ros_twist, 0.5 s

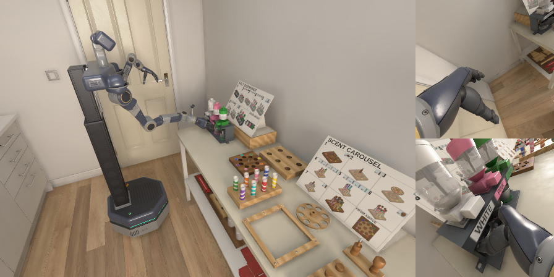R 709 -112 53, 90 15 -41, 17 -99 -1, 32, tips 15 14 124, 15 79 125, 6 45 62, -10 43 55, -22 42 51. L 352 369 325, 0 0 -100, -100 0 0, 96, tips 15 12 123, 21 -106 124, 4 -106 125, -13 -107 122, -28 -104 102. Base. Camera 86 -1486 803, 33 79 -51, 91 -41 -4

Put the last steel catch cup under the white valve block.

right_twist: {linear: {x: 0.000, y: 0.000, z: 0.000}, angular: {x: 0.00, y: 0.00, z: 0.00}}
right_gripper: {position: 0.043}
right_thumb: {thumb_x: 0.001, thumb_y: -0.024, thumb_z: 0.001}
right_index: {index_x: 0.000, index_y: 0.024, index_z: 0.001}
right_middle: {middle_x: 0.000, middle_y: -0.002, middle_z: 0.010}
right_ring: {ring_x: 0.000, ring_y: -0.006, ring_z: 0.007}
right_little: {little_x: 0.000, little_y: -0.003, little_z: 0.006}
left_twist: {linear: {x: 0.000, y: 0.000, z: 0.000}, angular: {x: 0.00, y: 0.00, z: 0.00}}
left_gripper: {position: 0.096}
left_thumb: {thumb_x: 0.000, thumb_y: 0.000, thumb_z: 0.000}
left_index: {index_x: 0.000, index_y: 0.000, index_z: 0.000}
left_middle: {middle_x: 0.000, middle_y: 0.000, middle_z: 0.000}
left_ring: {ring_x: 0.000, ring_y: 0.000, ring_z: 0.000}
left_little: {little_x: 0.000, little_y: 0.000, little_z: 0.000}
cmd_vel: {linear: {x: 0.000, y: 0.000}, angular: {z: 0.000}}
